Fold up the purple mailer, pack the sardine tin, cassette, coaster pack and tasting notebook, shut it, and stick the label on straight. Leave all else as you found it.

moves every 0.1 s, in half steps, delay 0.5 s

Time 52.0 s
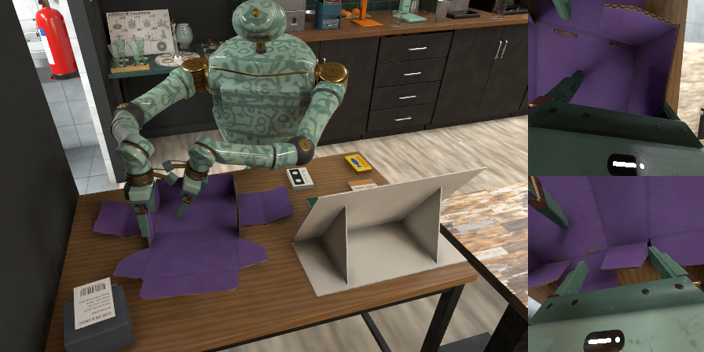C533 R420672453501600492513492401107e393626524 L434681486456589510496487599109e526645502

R490516550
R491522541506500500497
R494526525499500498500
R497524510495500498489
R499520498497500499500
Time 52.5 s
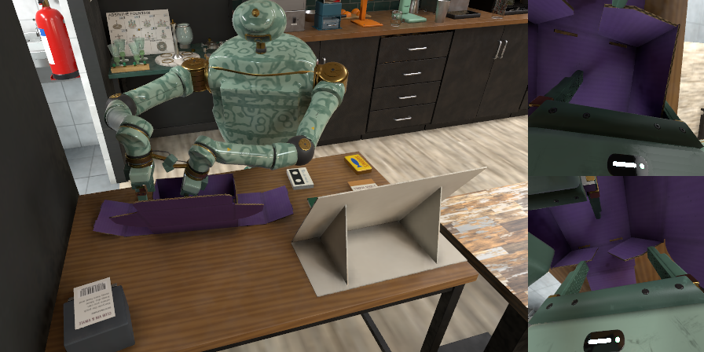C533 R418665466499600500514501401105e385621529 L434681486456589510496487599110e526645502

R502518495503500501489
R504520494
R506518492
hold
hold
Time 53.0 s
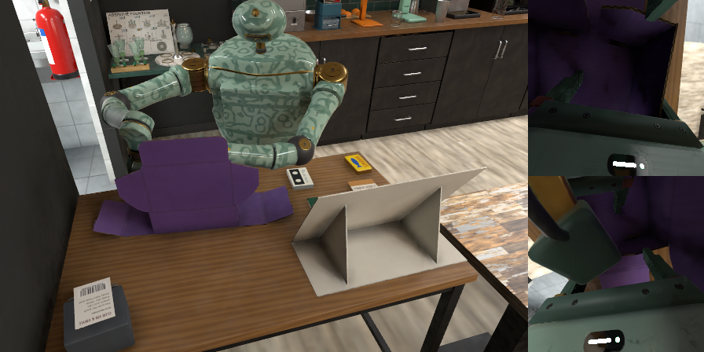C533 R417666474500600499514499401090e379622536 L434681486456589510496487599109e526645502

hold
R501520496 L508494499
R501522496 L517466500
L528434501
L534416505
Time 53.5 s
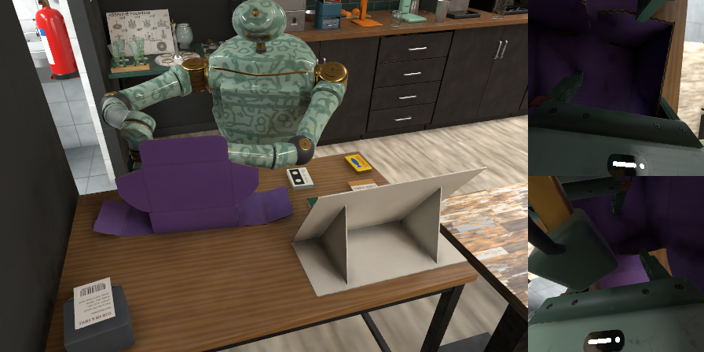C533 R417666474499600498514499401079e380622535 L434681486456589510496487599110e526645502

L539412507504498499500e531466474
L542414511504496499492e536464475
L548434508504488499500
L551456505505478496489
L554478502506470494500
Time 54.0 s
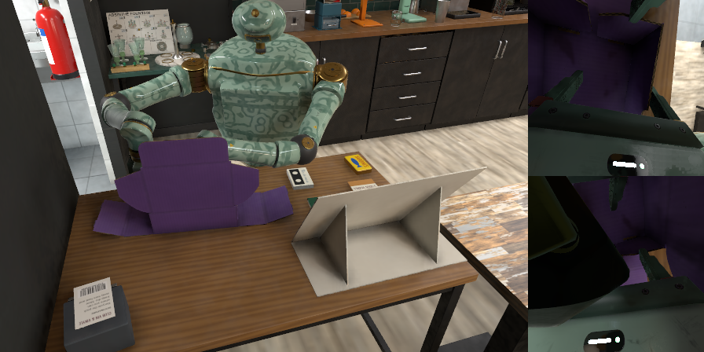C533 R417666473500600498514498401078e380622535 L437674487456589513496484599110e528643500

L553488500508466493489
L555496499508464493500
L556496501506464494490
L556498501506464494500
L556498501508464493489
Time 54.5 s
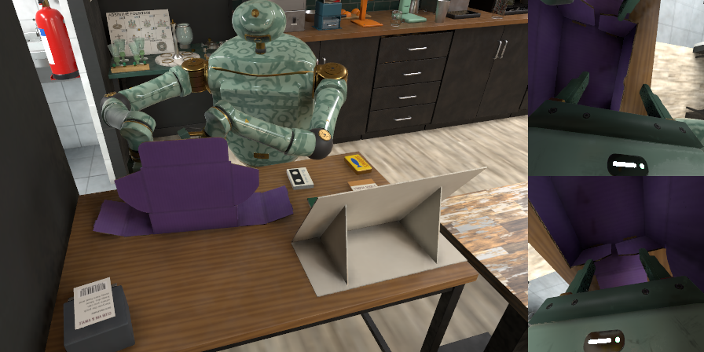C533 R418666473500600497514497401078e380622535 L449655489456589510487482598091e539634493

L558498501508464493500
L558498501506462494489e546478498
L555498499506462494500e547478500
L555498499508464493489e545474501
L559498500508464493500e547474502
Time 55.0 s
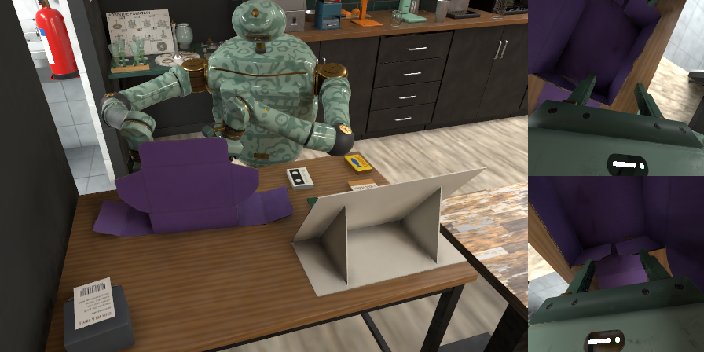C533 R418666473500600497514497401078e380622535 L463653490459591501456479587070e553630490

L561500499509464495492
L563502497510466499500
L566506494513466502493
L571510490515468505500
L574512488516468509493
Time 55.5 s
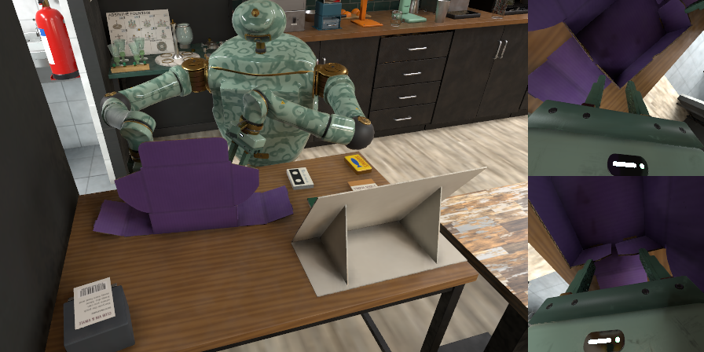C533 R418666473500600497514497401078e380622535 L478652491464593493428477566037e566624490

L576514488517468511500
L576514486517468511494
L576516486517468511500
L574516486517470513492
L572520487517472511500
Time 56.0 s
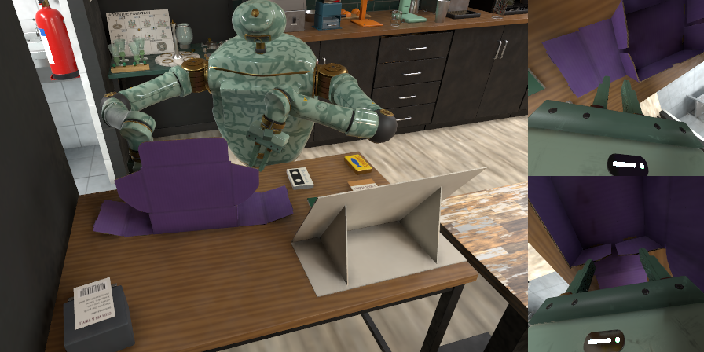C533 R418666473500600497514497401078e380622535 L495653490466594491412472538022e583621493

L564530488514474510500
L543554489511480507500
L523576492506488504500
L507588495503496501500
L497586499
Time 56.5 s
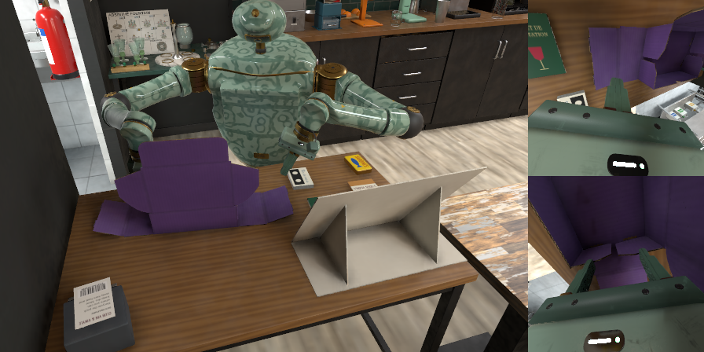C533 R418666473500600497514497401078e380622535 L515656488458590494409458506000e607625507

L493568498e492538507
L493546498
L495528498
L495516498
L497508497
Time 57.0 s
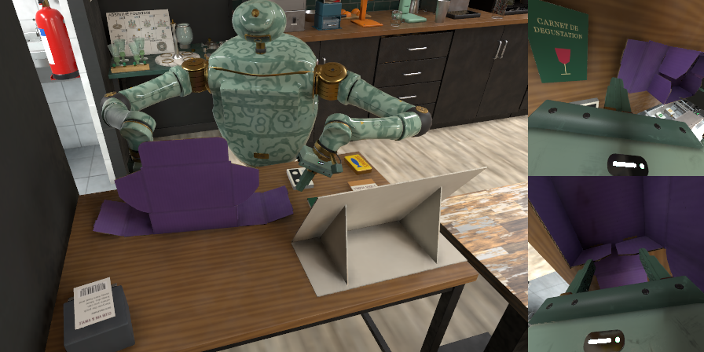C533 R418666473500600498514498401078e380622535 L526671486453588494413453489000e617631519

hold
hold
hold
hold
hold
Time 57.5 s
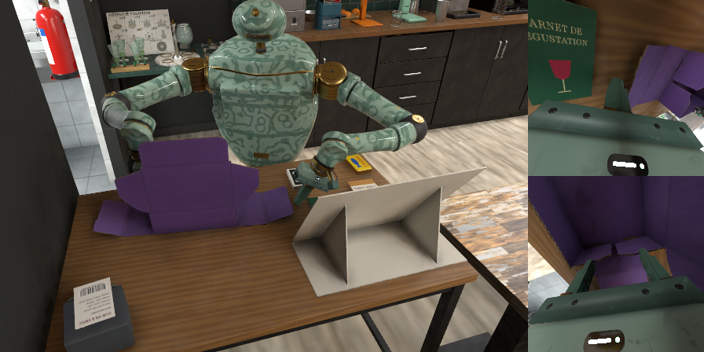C533 R418666473500600498514498401078e380622535 L524683486453588494412453489000e615637520

L498502494
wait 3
L483502500
L468500501
L468490499
L475476496
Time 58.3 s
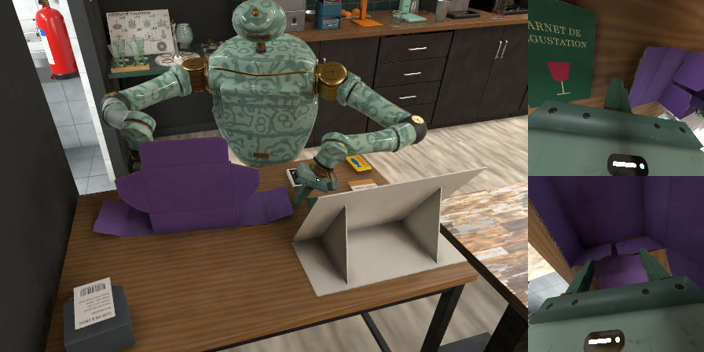C533 R418666473500600498514498401078e380622535 L524683485453588494412453489000e615637519

L475468496
L466466495
L459464493
L459464491
L457464492
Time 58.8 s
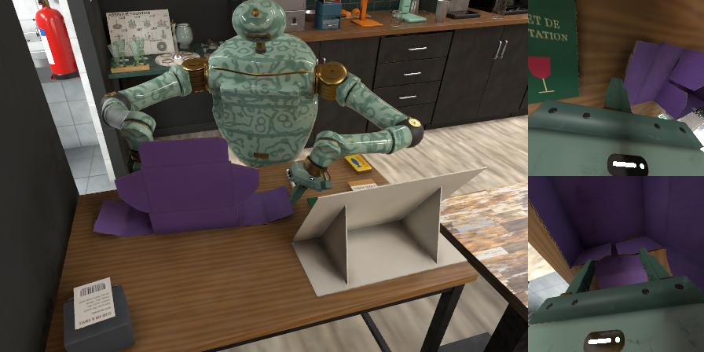C533 R418666473500600498514498401078e380622535 L519681486453588494412453489000e612638516

L455462493
L449462493
L442462491501500502510
L433466490499500504500
L428470489498500507517
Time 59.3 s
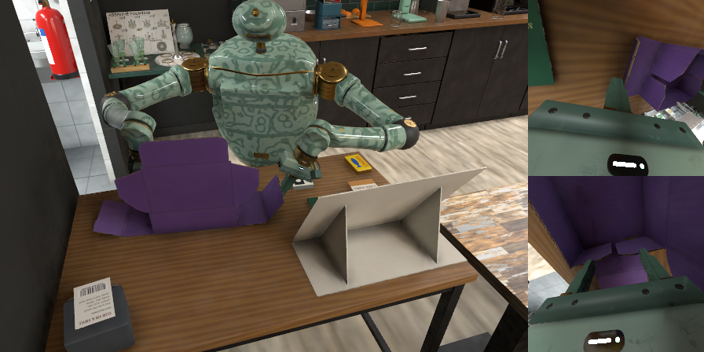C533 R418666473500600498514498401078e380622535 L511672485453588494412453489000e605636509

L426480488495498510500
L423490487491494512524
L426504488486492509500
L429516491486492503511
L444524492490494489500
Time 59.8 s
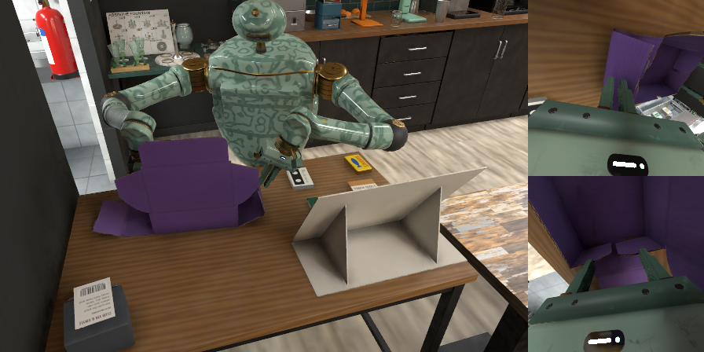C533 R418666473500600498514498401078e380622535 L496662483452588494413452489023e593632500

L462526494491494476500
L477524495492494467500
L486522496495496462500
L492522496494498460500
L495524498494498460500
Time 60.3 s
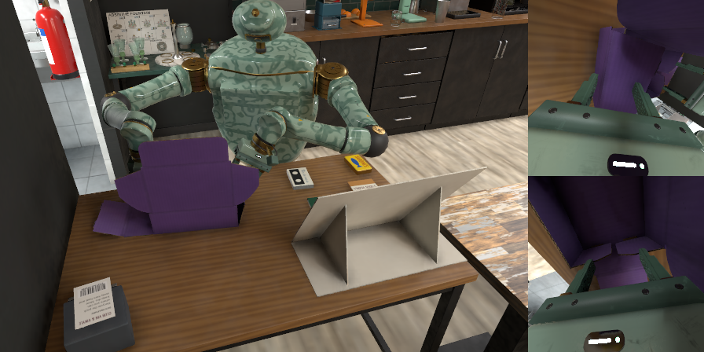C533 R418666473500600498514498401078e380622535 L477661481448584483416446490062e577633494

L497528497495498462500
L499534498494498464479e433482503
L506544500491500469500e451498505
L513548502490500478480e472508504
L513538500493500487500e491512503
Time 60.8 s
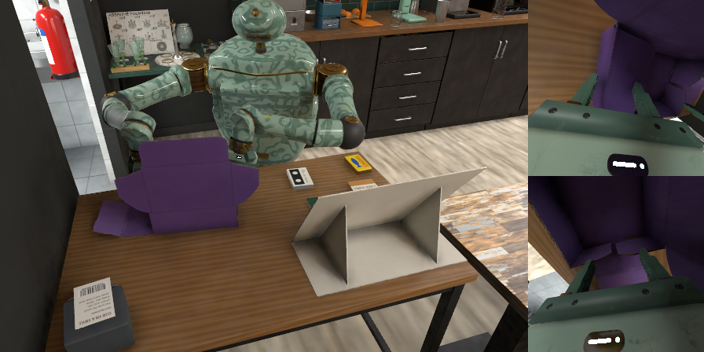C533 R418666473500600498514498401078e380622535 L473667480478594475404474488062e558624489

L509522497497500497491
L511512496
L511510494500500500490
L513510493499500498490
L513510493499500498490
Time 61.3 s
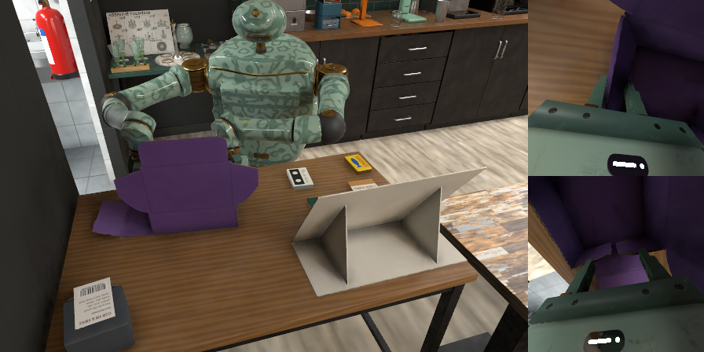C533 R418666473500600498514498401078e380622535 L474676480503595468401499488032e544620490

L513510493500500500491
L513512493500500500500
L511518494
L509526495499500498497
L509528495
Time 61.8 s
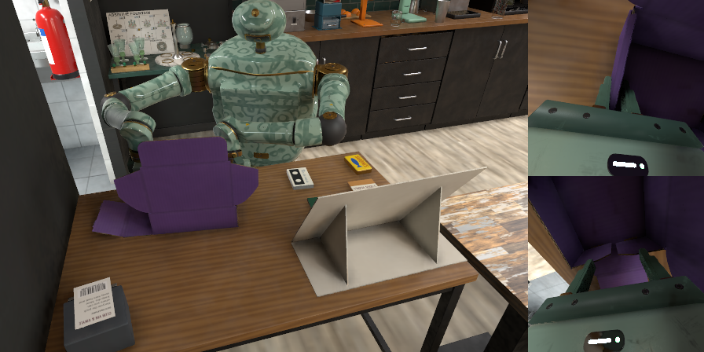C533 R418666473500600498514498401078e380622535 L476678480504594466401500488015e545621490

L509528497
L508526497
L508526497
L508524497
L508524497
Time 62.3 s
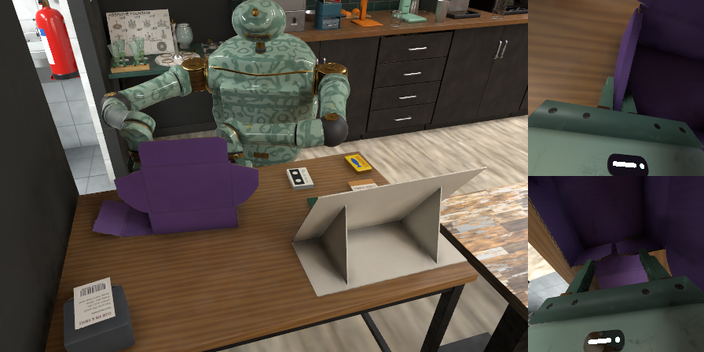C533 R418666473500600498514498401078e380622535 L477679480504594465401500488010e547622490

L508528497
L509530497
hold
hold
hold
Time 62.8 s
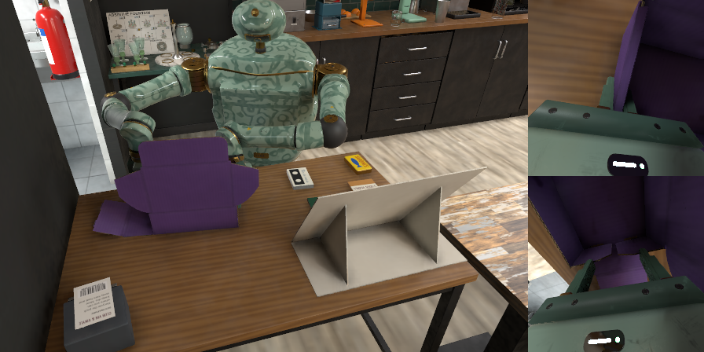C533 R418667473500600498514498401079e380622535 L478681480504594466401500488009e547623490

hold
hold
hold
hold
hold
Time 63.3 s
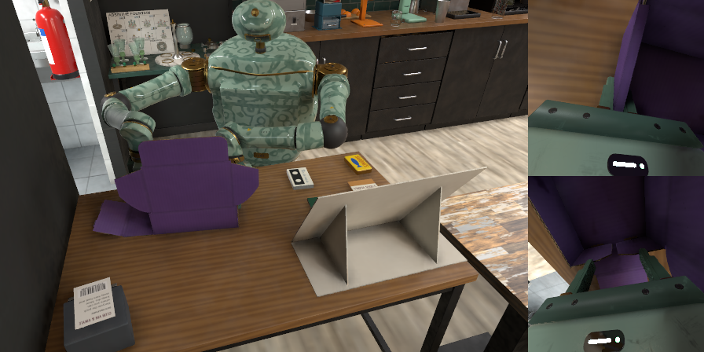C533 R418667473500600498514498401078e380622535 L478682480504594466401500488009e547624490

hold
hold
hold
hold
hold
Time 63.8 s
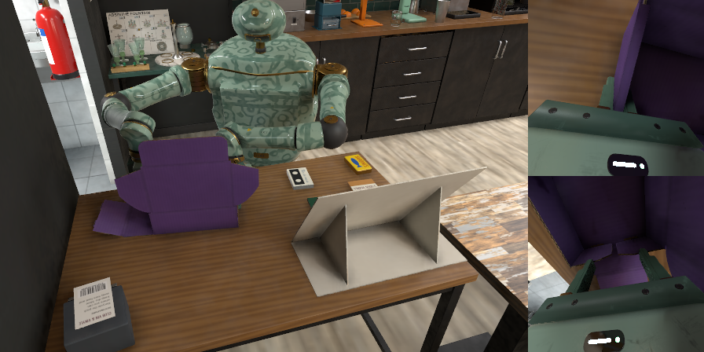C533 R418667473500600498514498401078e380622535 L478682480504594466401500488009e547624490

L505512496
L502500495500500500497
L501496496498500501504
L501494496
hold
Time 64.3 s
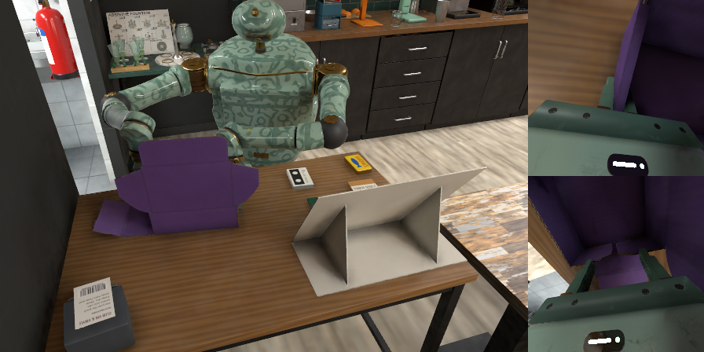C533 R418667473500600498514498401078e380622535 L478682480504594466401500488009e547624490

L501496497
L501502497499500503500
L501508497
L501512497
L501514497
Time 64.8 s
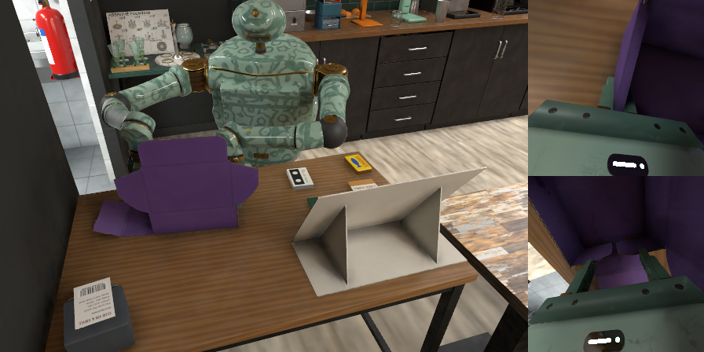C533 R418667473500600498514498401078e380622535 L478681479505594466401501488009e546623490

L501518497
L501524497
hold
hold
hold
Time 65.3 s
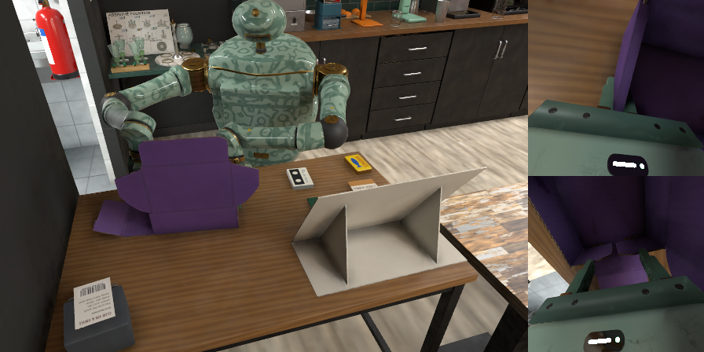C533 R418667473500600498514498401078e380622535 L478682479504594466401500488009e547624490

hold
hold
hold
hold
hold
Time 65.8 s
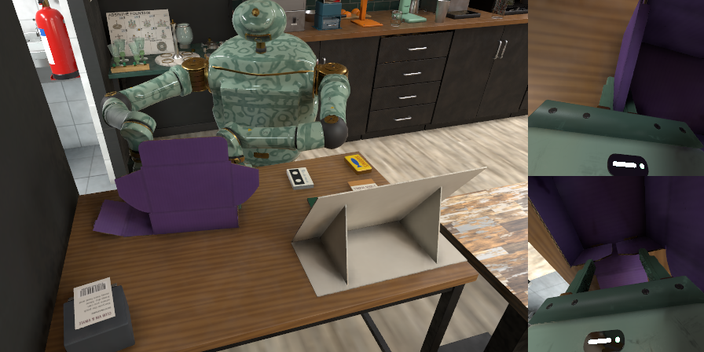C533 R418667473500600498514498401078e380622535 L478682479504594466401500488009e547624490

hold
L501512497
L503500497498500501509
L503496497
L503496497498500501510
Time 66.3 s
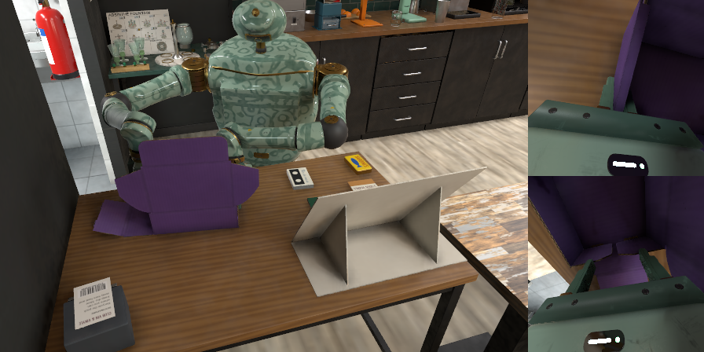C533 R418667473500600498514498401078e380622535 L478682479504594466401500488009e547624490

L501496497500500500504
hold
L497504499
L499512498
L499516498
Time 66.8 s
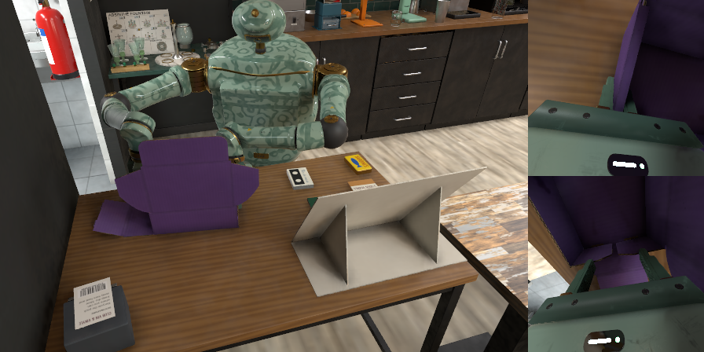C533 R418667473500600499514498401078e380622535 L478682479504594466401500488020e547623490

L499518498
L501522497
L501524497
L501524497
hold
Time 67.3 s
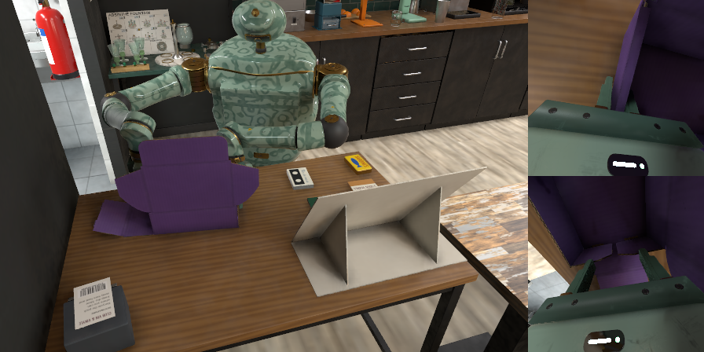C533 R418667473500600498514499401078e380622535 L478682479504594466401500488014e547623490

hold
hold
R500504500 L502516495495500498496
R500484500504502499500 L501512496495500498493
R499466498502502499500 L501506496
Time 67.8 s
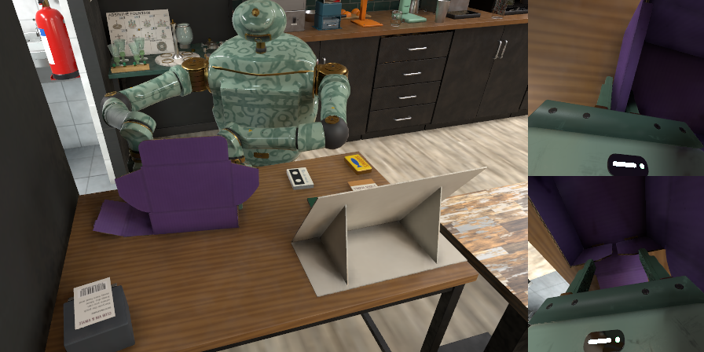C533 R418667473500600499514499401078e380622535 L478683480503595468401499488014e547624490

R504456501500502500500 L505502496
R529470503 L527502499
R553490506500502500500 L554502502494500500497e550504497
R567500508 L569504503
R568500507 L571504502
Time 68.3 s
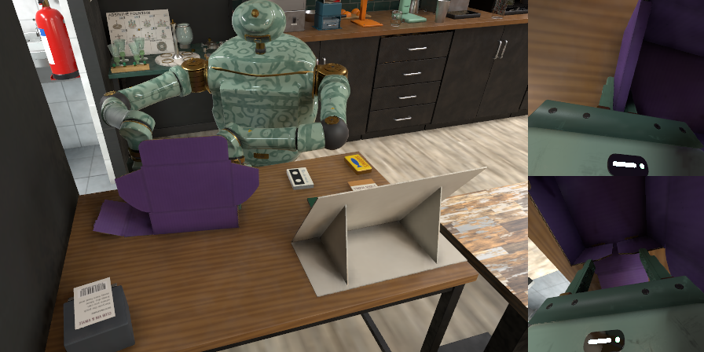C533 R418664473500600500513500401079e380621534 L478683480504595469401500488009e547624490

R567500508 L569504503
R567502508500502500500 L570504505497502499500
R567500508 L570504505
R562500508 L565506504497502499500
R540500505 L543508502
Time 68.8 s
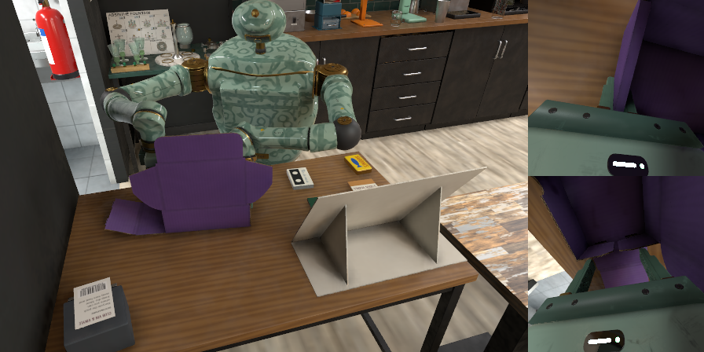C533 R428659475500600500512500401079e383616531 L488682480503594467401499488009e556624489

L519514500
L504518499
L504520499
L504520499
hold
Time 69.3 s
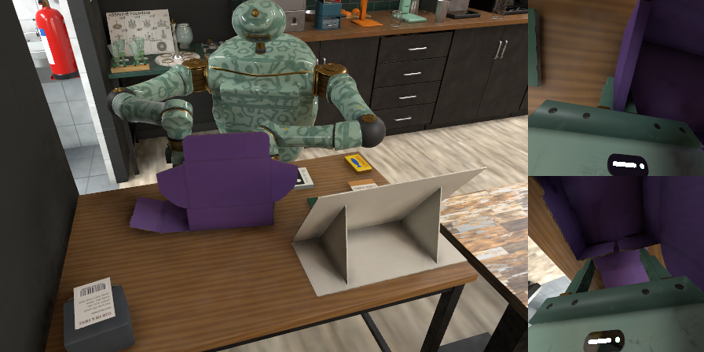C533 R445659476500600500511500401079e390614524 L505682482503594467401499489009e573623491

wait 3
R503498501
hold
R502500499
hold
hold
R489498500502516495493 L504516499
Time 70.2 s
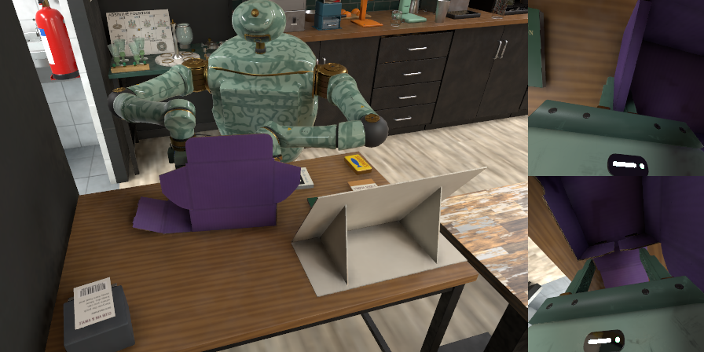C533 R445660477500600500511500401079e391614524 L505683482503595469401499490009e575623491

R478496499505530490487 L504514499
R470494500504536488500
R470494500504536488494
R472496499504536488500
R471496497505536490493
R471496497505536490500
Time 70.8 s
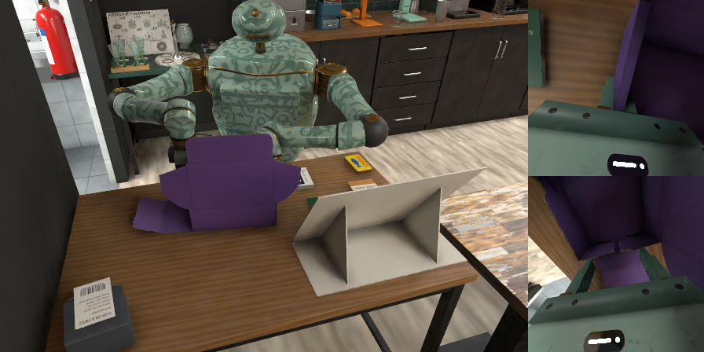C533 R445659477501600500507500400072e391614524 L505683482503595469401499490009e575623491

R470494498504536488494
R470496500504536488500
R472496499504536488493
R471496497502536489500
R469496496502536489494
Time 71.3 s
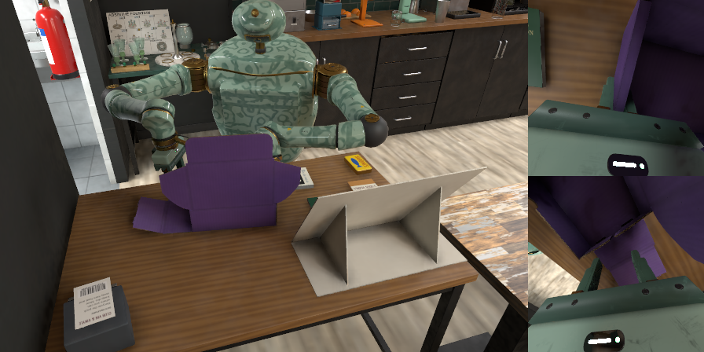C533 R437658477512599502474505403053e384614530 L505683482503595469401499489009e575623491

R467498497502536489500
R464498496503534490493
R462498494503534490500
R461500493502536489493
R459502493500536489500
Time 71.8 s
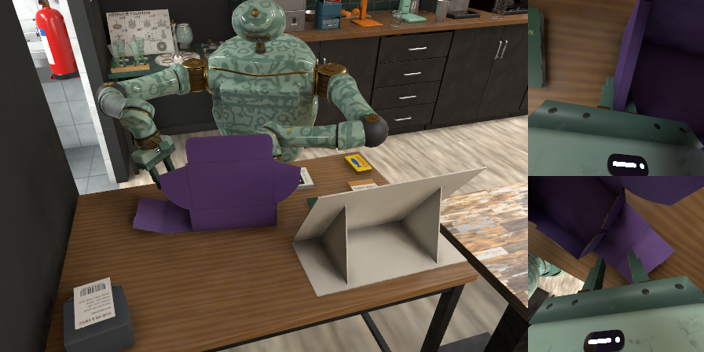C533 R429657476523597500445512417040e378614536 L505683482503595469401499489009e575623491

R455504493499536490494
R452506492499536490500
R450506490499536490494
R450506490499538490500
R450508490499536490493
